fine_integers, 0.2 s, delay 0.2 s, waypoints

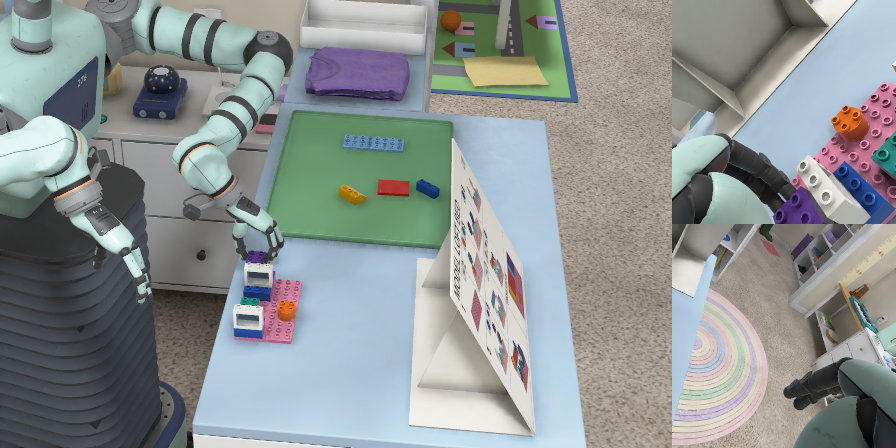R 413 -391 271, 0 0 -100, 93 -38 0, 81, tips 13 -10 103, 18 89 104, 3 90 105. L 471 -33 66, 0 -2 -100, -98 -20 1, 26, tips 13 -19 105, 17 -58 105, 3 -58 105. Base. Camera 1026 -1397 1204, -23 77 -59, 95 31 3
41328,-39071,27148,-26038,-17532,-7,8060,1268,-1039,10329,1780,8900,10427,341,8963,10528,47074,-3328,6607,24227,-19733,116,2624,1284,-1923,10457,1707,-5795,10514,317,-5820,10524,0,0,0

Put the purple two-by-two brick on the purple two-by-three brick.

41318,-39013,27180,-26042,-17533,-7,8060,1258,-1031,10331,1785,8896,10429,337,8961,10529,47125,-3463,5113,24231,-19719,160,1164,1418,-3925,9925,1682,-4551,10184,376,-5097,10325,-11,-8,-2
